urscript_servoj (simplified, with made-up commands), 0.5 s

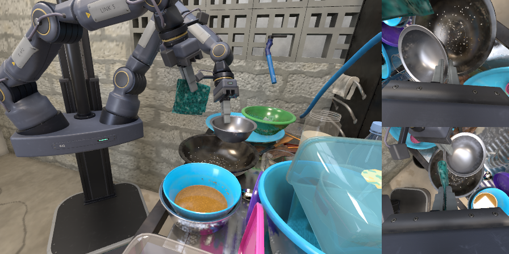R joints -51 71 -15 23 19 86 127, 471 298 1017, -6 40 -91, 99 15 0, 4. L joints 43 14 12 100 4 38 33, 468 430 900, 45 -14 -88, -84 26 -47, 6. Torso joints 425. Camera 946 57 1108, -83 42 -37, 44 90 3
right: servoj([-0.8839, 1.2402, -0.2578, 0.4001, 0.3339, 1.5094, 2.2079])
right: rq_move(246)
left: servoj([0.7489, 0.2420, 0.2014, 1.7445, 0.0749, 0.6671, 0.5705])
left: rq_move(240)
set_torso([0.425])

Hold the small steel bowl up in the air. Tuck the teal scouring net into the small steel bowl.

right: servoj([-0.9042, 1.1317, -0.2564, 0.5750, 0.3286, 1.4580, 2.1649])
right: rq_move(254)
left: servoj([0.7170, 0.0424, 0.2852, 1.9940, 0.1503, 0.7260, 0.3838])
left: rq_move(255)
